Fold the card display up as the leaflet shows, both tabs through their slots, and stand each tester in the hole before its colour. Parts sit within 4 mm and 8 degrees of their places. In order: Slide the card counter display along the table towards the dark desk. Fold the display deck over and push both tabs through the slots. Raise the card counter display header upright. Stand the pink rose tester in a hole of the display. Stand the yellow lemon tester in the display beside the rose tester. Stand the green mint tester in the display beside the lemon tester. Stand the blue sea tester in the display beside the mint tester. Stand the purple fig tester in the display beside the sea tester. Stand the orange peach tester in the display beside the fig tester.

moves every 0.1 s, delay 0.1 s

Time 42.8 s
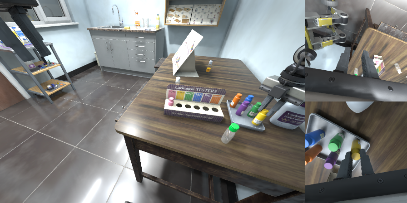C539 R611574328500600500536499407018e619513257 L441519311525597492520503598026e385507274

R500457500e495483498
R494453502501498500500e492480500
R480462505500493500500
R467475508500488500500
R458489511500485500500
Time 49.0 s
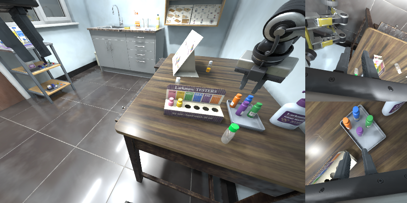C539 R591555334533591526563499422026e611498259 L441519311525597492520503598026e385507274

R544520509501516499500e509519504
R543523511500516500500
R539522510500515500500
R531517508500512499500
R521511505500508499500
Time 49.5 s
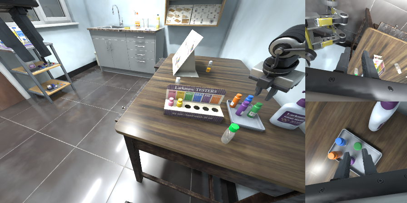C539 R613566339539591516539499408026e613506262 L441519311525597493520503598026e385507274

R510505503
R502501501501501500500
hold
R500499500500500500500
hold
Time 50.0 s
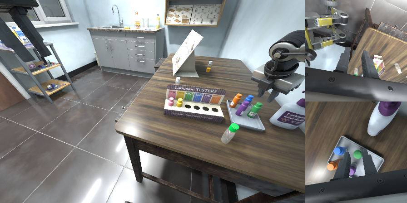C539 R615567340540591515535500406026e613507263 L441519311525597492520503598026e385507274

hold
R499509500
R499519500e504514502
R500522500e505516502
R500519500
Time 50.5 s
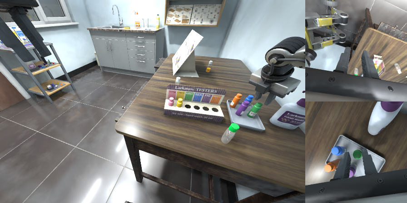C539 R615574340540591514535499406026e614511264 L441519311525597492520503598026e385507274

R499510500
R500504500
hold
hold
R500500500500500501488
hold
